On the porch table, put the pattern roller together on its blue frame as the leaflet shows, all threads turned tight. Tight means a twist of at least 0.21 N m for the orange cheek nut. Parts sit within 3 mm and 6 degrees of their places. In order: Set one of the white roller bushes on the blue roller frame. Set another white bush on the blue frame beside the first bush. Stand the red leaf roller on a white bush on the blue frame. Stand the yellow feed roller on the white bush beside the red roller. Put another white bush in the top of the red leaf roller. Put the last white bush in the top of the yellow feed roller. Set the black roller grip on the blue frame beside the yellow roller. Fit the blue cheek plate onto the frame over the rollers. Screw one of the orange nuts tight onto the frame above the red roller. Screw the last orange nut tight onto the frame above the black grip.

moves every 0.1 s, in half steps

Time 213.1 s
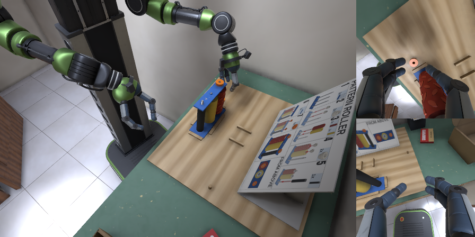C551 R469627353547570447426500433037t500472646i512527647m488527646e354567406 L547644412507600499531497405042t500531645i512471646m488471646e462579469

L468534490501476520500i500498501
L481542494502486512500
L490536499
hold
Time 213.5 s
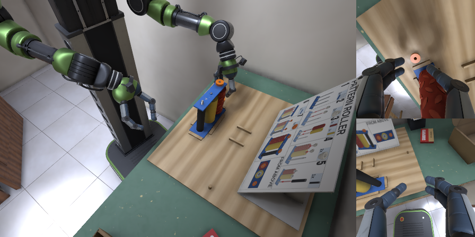C551 R469627353547570447426500433037t500472646i512527647m488527646e354567406 L543650411500600500539500408045t500532646i512469647m488470646e463580470

hold
hold
hold
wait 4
L502520500
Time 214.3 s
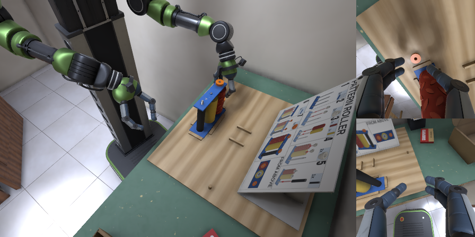C551 R469627353547570447426500433037t500472646i512527647m488527646e354567406 L543650411500600500539500408045t500532646i512469647m488470646e463580470

L502540498
L502552498
L500550500
L500542500
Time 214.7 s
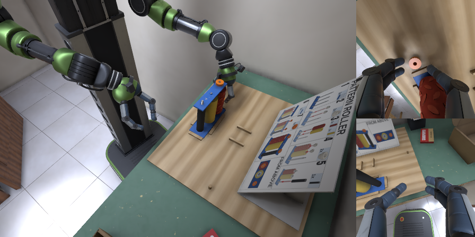C551 R469627353547570447426500433037t500472646i512527647m488527646e354567406 L544659410500600500539500408045t500532646i512469647m488470646e465580469

L500536500t500496500i500505500m500503501
L500524500t500488500i500512500m500511501
Lt500488500i500512500m500512500
Lt500495500i500504500m500505500
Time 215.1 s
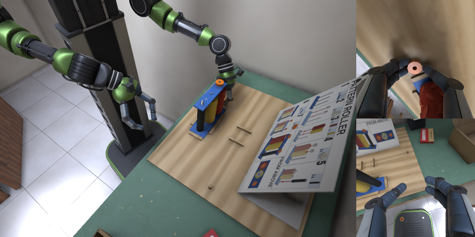C551 R469627353547570447426500433037t500472646i512527647m488527646e354567406 L544663410500600500539500408025t500521646i512480647m488479647e466580468

Lt500492497i500507498m500507498
Lt500483493i500514495m500514495
Lt500475488i500521492m500520492
Lt500475489i500521492m500521492
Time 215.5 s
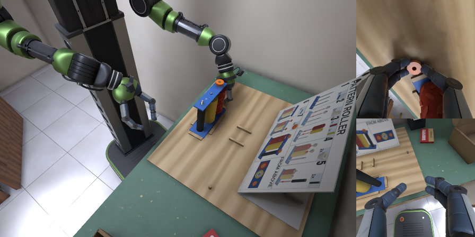C551 R469627353547570447426500433037t500472646i512527647m488527646e354567406 L544663410500600500539500408019t500518644i512482646m488481646e466580468

hold
L500486500t500477490
L500462500t500478490
L500436502
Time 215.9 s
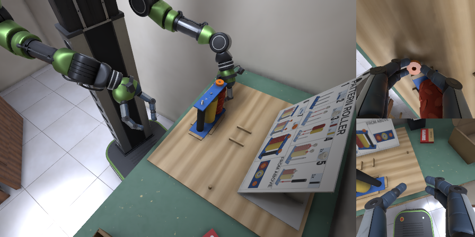C551 R470627353547570447426500433037t500472646i512527647m488527646e354567406 L544659410500600500539500408019t500517644i512481646m488481646e465580468

L498414502500504500500
L498396502500508500500
L498378500500512500500
L500368500500512500500
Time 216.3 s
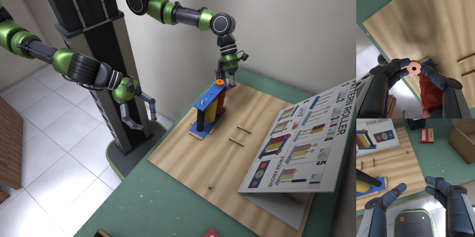C551 R469627353547570447426500433037t500472646i512527647m488527646e354567406 L543641410501600500534500406019t500517644i512481646m488481646e463579470

L500362500500514502500
L495364493500514502500t500479491m500520492
L483368478500516502500
L464388454500518502500
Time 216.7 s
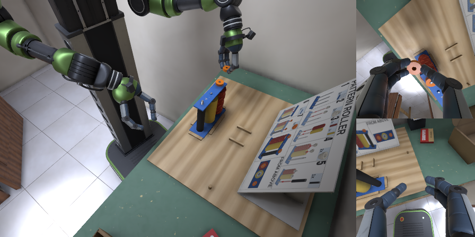C551 R469627353547570447426500433037t500472646i512527647m488527646e354567406 L542617408500600500526500403019t500518644i512482646m488481646e464580469

L442420427500518502500
L427454404500516500500
L418480394500516500500
L415492390500514500500
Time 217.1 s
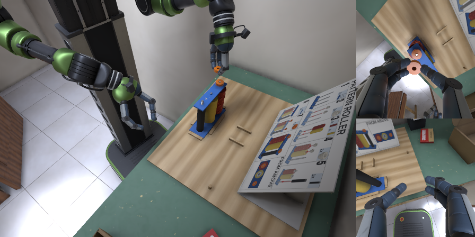C551 R469627353547570447426500433037t500472646i512527647m488527646e354567406 L530609392501600500516500401019t500518644i512482646m488481646e471581470

L413498388498514502500
L416506394498514502500
L423516401498514502500
L442530425498512500500
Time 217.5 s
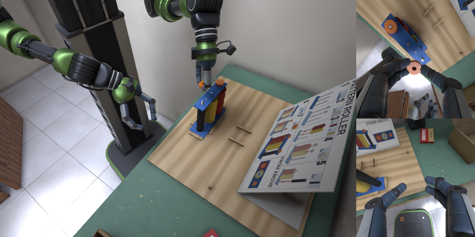C551 R469627353547570447426500433037t500472646i512527647m488527646e354567406 L515611375500600501508501400019t500518644i512482646m488481646e479582467

L466546456498508500500
L486546484
L496530497498502502500
hold
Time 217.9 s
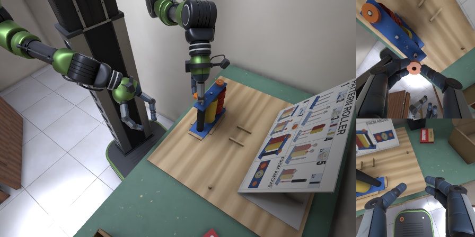C551 R469627353547570447426500433037t500472646i512527647m488527646e354567406 L513617371500600500505500400019t500518644i512482646m488481646e480582466

R500500502
L500500502
hold
hold
Lt500480492i500520492
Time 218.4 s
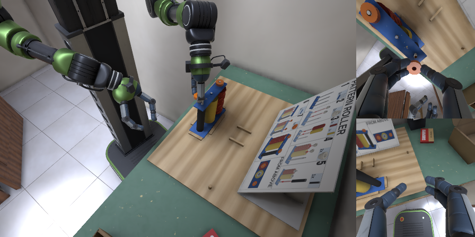C551 R470627353547570447426500433037t500472646i512527647m488527646e354567406 L513617371500600500505500400019t500518644i512482646m488481646e480582466

hold
hold
L510502501
L520504501i500519492m500518493
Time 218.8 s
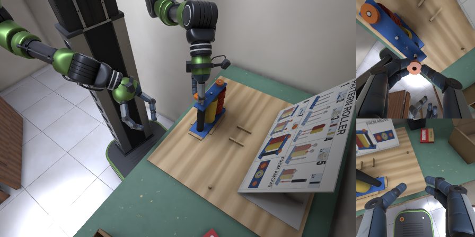C551 R470627353547570447426500433037t500472646i512527647m488527646e354567406 L513618371500600500505500400019t500518644i512482646m488482646e480582466

L522508501
L518510500
L510508501
Lt500481492i500518493
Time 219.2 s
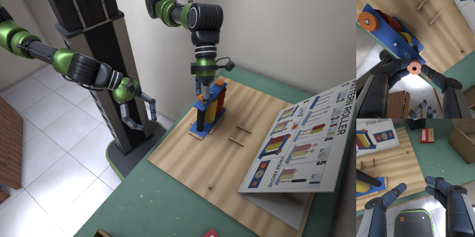C551 R470627353547570447426500433037t500472646i512527647m488527646e354567406 L516619371500600500505500400019t500518644i512482646m488481646e480582464

hold
hold
L498504500
L498508500
L498512500
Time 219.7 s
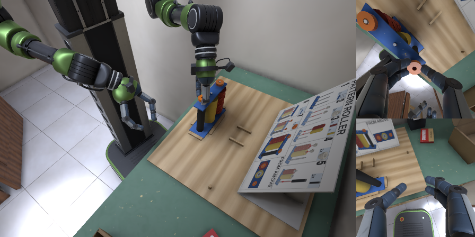C551 R470627353547570447426500433037t500472646i512527647m488527646e354567406 L516620370500600500505500400019t500518644i512482646m488481646e480582465

L498512502
hold
hold
hold
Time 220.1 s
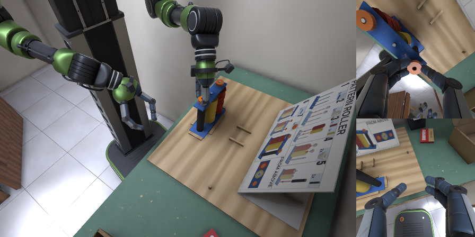C551 R470627353547570447426500433037t500472646i512527647m488527646e354567406 L516621371500600500505500400019t500518644i512482646m488481646e480582465

L500500500
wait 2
L500506500
L500512500
hold
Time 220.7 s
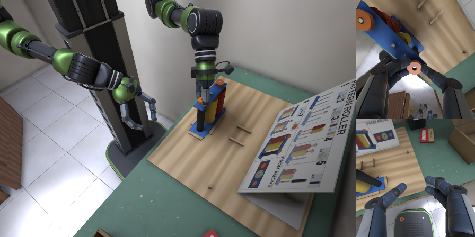C551 R470627353547570447426500433037t500472646i512527647m488527646e354567406 L516623371500600500505500400019t500518644i512482646m488481646e480582465

L498506502
hold
hold
L498500500500536500500
L498500500500572500500
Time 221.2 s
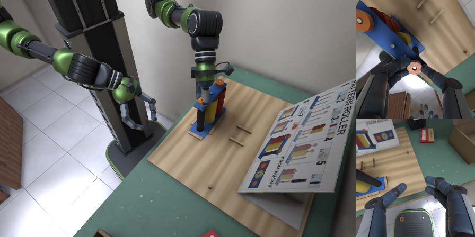C551 R470627353547570447426500433037t500472646i512527647m488527646e354567406 L516623371500600500500500400019t500518644i512482646m488482646e480582465

L498500500500598500500
L498500500498606500500
L498500502498608500500
L498500502498608500500
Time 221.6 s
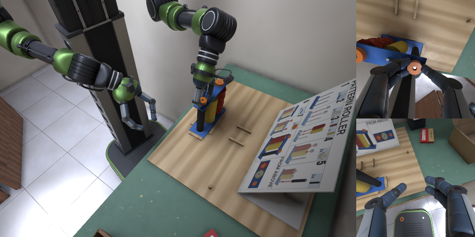C551 R470627353547570447426500433037t500472646i512527647m488527646e354567406 L516623371501600500443501418019t500518644i512482646m488482646e483582458

L498500502500608502500
L498500502500602502500t500485495i500514495m500513496
L500500500500574502500t500495499i500505499m500505499
L500500500500534502500t500501500i500499500m500499500
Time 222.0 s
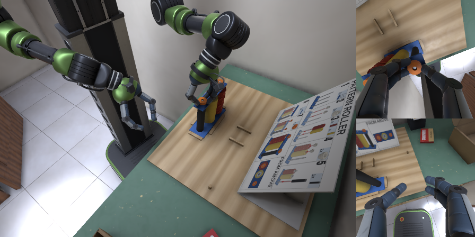C551 R470627353547570447426500433037t500472646i512527647m488527646e354567406 L516623371500600500407500463020t500519645i512482646m488482646e488582450

L500500500500474500500t500502500i500498500m500498500
L500500500500424500500t500503500i500497500m500497500
L498500502500392500500i500497500m500497500
L498498502500380500500
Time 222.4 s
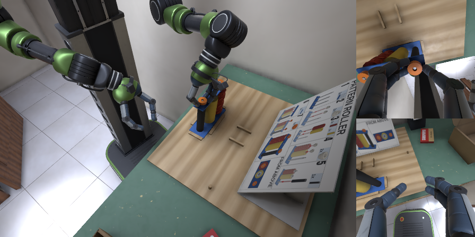C551 R470627353547570447426500433037t500472646i512527647m488527646e354567406 L516623371500600501422501437027t500522645i512479646m488478646e485582454

L498498502498378500500i500498500
L500496502498376498500t500502500i500498500m500499500
L500496500498376498500i500498500m500499500
L500496500498384498500t500497500i500504500m500503500
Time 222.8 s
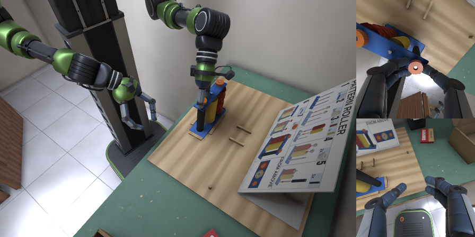C551 R470627353547570447426500433037t500472646i512527647m488527646e354567406 L516623371499600502485502401030t500524645i512477646m488477646e480582463

L500498498496420499500m500504500
hold
Lt500499500i500499500m500499500
L500500502500506498500t500492497i500506498m500505498
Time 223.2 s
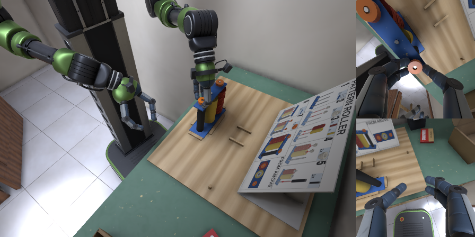C551 R470627353547570447426500433037t500472646i512527647m488527646e354567406 L516623371500600500520500402025t500522645i512480646m488480646e479582466

L500500502500542498500t500487495i500510497m500509497
L498500502502580500500t500491497i500508498m500506498
L498498502500606500500t500490496i500509497m500506498
L498498502500618500500t500487496i500510497m500507498
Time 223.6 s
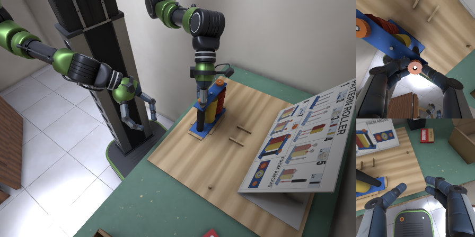C551 R470627353547570447426500433037t500472646i512527647m488527646e354567406 L516623371500600501483501401021t500520644i512481646m488482645e480582464

L498498502498620502500t500485494i500512496m500509497
L498498502498622502500t500484493i500513495m500511496
L498498502500622502500t500483493i500514495
L500498502500614502500t500487495i500511496m500509497
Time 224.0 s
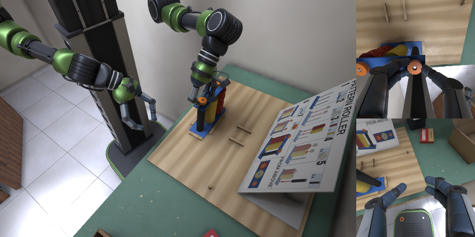C551 R470627353547570447426500433037t500472646i512527647m488527646e354567406 L516623371501600500422501437020t500519644i512481646m488482645e485582455

L500496502500582502500t500496499i500504499m500503499
L500496502500536502500t500501500i500499500m500499500
L500496500500476500500t500502500i500498500m500498500
L498498500500424500500t500502500i500497500m500497500
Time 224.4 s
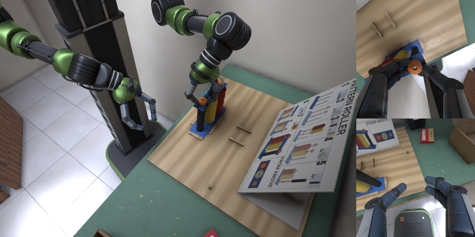C551 R470627352547570447426500433037t500472646i512527647m488527646e354567406 L516623371500600500407500462024t500521644i512480646m488481645e488582450

L498498502500392500500i500498500
L498498502500380500500t500501500m500499500
L498498502498378500500
L500498502498378498500
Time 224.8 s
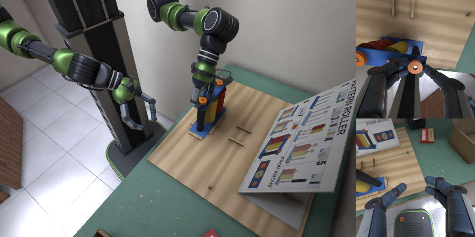C551 R470627353547570447426500433037t500472646i512527647m488527646e354567406 L516623371500600501451501413027t500523644i512478646m488479645e482582459

L500500502498378498500i500499500m500499500
L502498500498386498500t500502501i500503500m500502501
L500498500496420499500t500502501i500504500
Lm500503501
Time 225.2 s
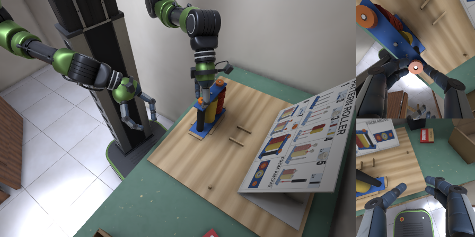C551 R469627353547570447426500433037t500472646i512527647m488527646e354567406 L516623371500600501515501401028t500525645i512480646m488479646e479582466

Lt500497500i500501500m500501500
L500500500500506500500t500487496i500508497m500508497
L500500500502542500500t500477491i500515494m500515494
L498500500502580500500t500481492i500514495m500513495
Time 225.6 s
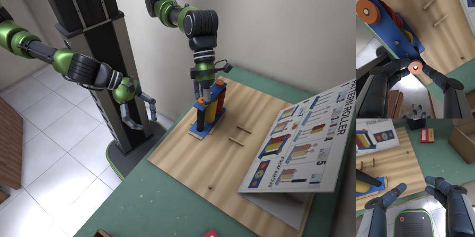C551 R470627353547570447426500433037t500472646i512527647m488527646e354567406 L516623371500600500513500401021t500521644i512482645m488483645e479582466

L498498502500606500500t500484494i500512496m500511496
L498498502498618500500t500483493i500514495m500512495
L498498502498620502500t500486495i500512496m500510497
L498498502498622502500t500484494i500514495m500512496
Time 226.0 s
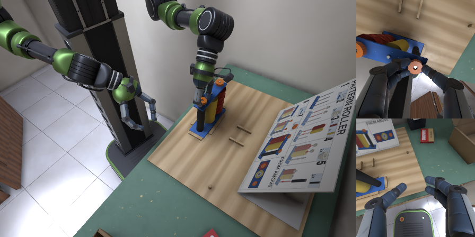C551 R470627353547570447426500433037t500472646i512527647m488527646e354567406 L516623371501600501450501414020t500520644i512482645m488483645e482582460

L498498502500622502500
L498498502500614502500
L498496500500580502500m500511496
L498496500500542502500
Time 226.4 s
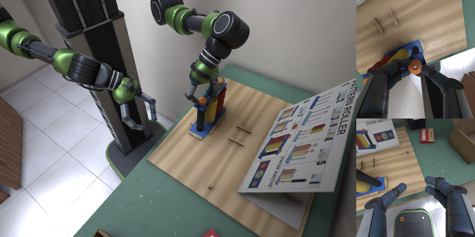C551 R470627352547570447426500433037t500472646i512527647m488527646e354567406 L516623371500600500407500462020t500520644i512482645m488483645e488582450

hold
Lt500481492i500516494m500514494
hold
Lt500485494i500514495m500511496
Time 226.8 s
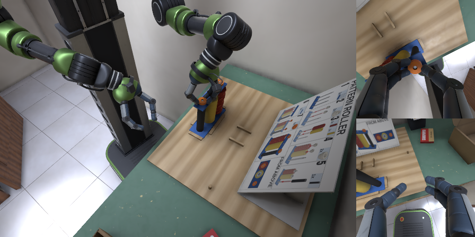C551 R470627353547570447426500433037t500472646i512527647m488527646e354567406 L516623371500600500405500468020t500520644i512482646m488483645e488582449

Lt500493498i500507498m500506498
Lt500501500i500501500m500500501
L498498502498480500500t500501500i500499500m500499500
L498500500500440500500t500502500i500498500m500498500
L498500500500406500500
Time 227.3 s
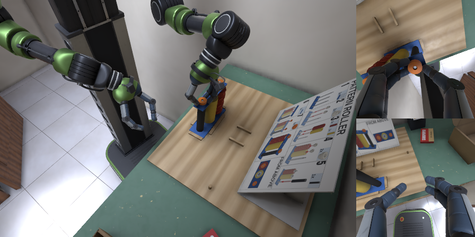C551 R470627353547570447426500433037t500472646i512527647m488527646e354567406 L516623371500600501413500450025t500522644i512479646m488480646e487582451

L498500500500386500500t500501500
L498498502498380498500t500500499
L500498502498378498500t500499500
L500498502498378498500
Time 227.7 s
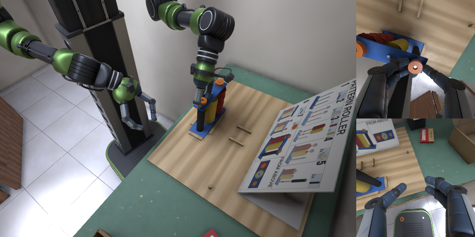C551 R470627353547570447426500433037t500472646i512527647m488527646e354567406 L516623371500600501467501406026t500522644i512479646m488480646e482582460

L500498502498378498500
L500498500498400498500t500502501i500499500m500499500
L502498500498440498500t500494499i500505499m500505499
Lt500484494i500513496m500513496
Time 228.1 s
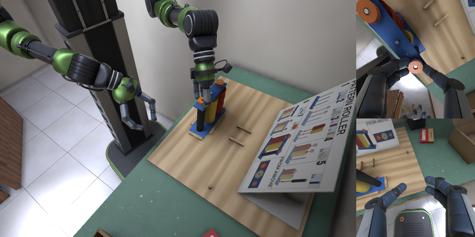C551 R469627353547570447426500433037t500472646i512527647m488527646e354567406 L516623371500600500519500402023t500521644i512480646m488481646e479582466

Lt500474488i500521492m500520492
L500500502500522500500t500475488i500520492m500519492
L498500502500562500500m500519493
L498498502500596500500t500477490i500519493m500518493
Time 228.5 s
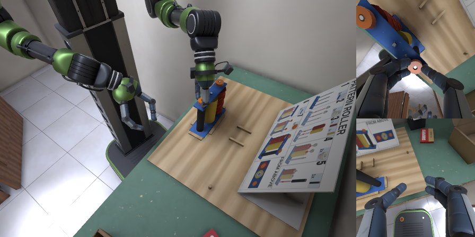C551 R469627353547570447426500433037t500472646i512527647m488527646e354567406 L516623371500600501500501400019t500519643i512482645m488484645e480582465

L498498502498614500500i500518493
L498498502498620500500t500478491m500517494
L498498502498622502500i500517494m500516494
L498498502498622502500t500479491
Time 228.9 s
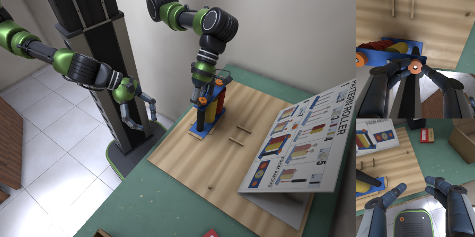C551 R470627353547570447426500433037t500472646i512527647m488527646e354567406 L516623371501600501435501424019t500519644i512482645m488484645e483582459

L498498502500622502500
L498498502500600502500t500489496i500509497m500508497
L498498500500562502500t500501500i500501500m500501500
L498498500500506502500t500502500i500499500m500499500
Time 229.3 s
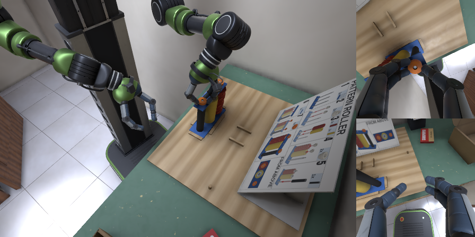C551 R470627352547570447426500433037t500472646i512527647m488527646e354567406 L516623371500600500406500467022t500521644i512481646m488482646e488582450

L498500500500448500500t500503500i500498500m500498500
L498500500500404500500
L498500502498384500500
L498498502498378500500
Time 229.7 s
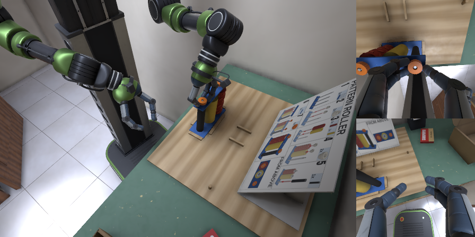C551 R470627353547570447426500433037t500472646i512527647m488527646e354567406 L516623371500600501435501424026t500523644i512479646m488480646e484582456

L500498502498376500500t500499500
L500498500498376498500t500498500
L502498500498376498500
L502498498496400499500t500503502i500499501m500498501
